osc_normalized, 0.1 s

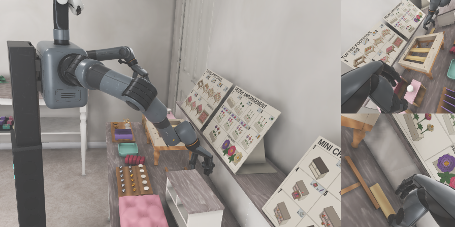R 559 -392 86, -9 -21 -97, 100 -1 -9, 50, tips 17 14 123, 27 80 125, 6 80 124, -13 40 67. L 544 298 304, 0 -1 -100, -70 72 0, 42, tips 17 -17 123, 26 -76 125, 6 -76 124, -13 -41 66. Base. Camera -179 -1384 759, 47 83 -32, 88 -47 8

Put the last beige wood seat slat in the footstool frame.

[0.001, -0.008, 0.003, 0.039, -0.031, -0.100, -0.04, 0.000, 0.000, 0.000, 0.000, 0.000, 0.000, 0.000, 0.000, 0.000, 0.000, 0.000, 0.000, 0.000, 0.000, 0.000, 0.000, 0.000, 0.000, 0.13, 0.000, 0.000, 0.000, 0.000, 0.000, 0.000, 0.000, 0.000, 0.000, 0.000, 0.000, 0.000, 0.000, 0.000, 0.000]
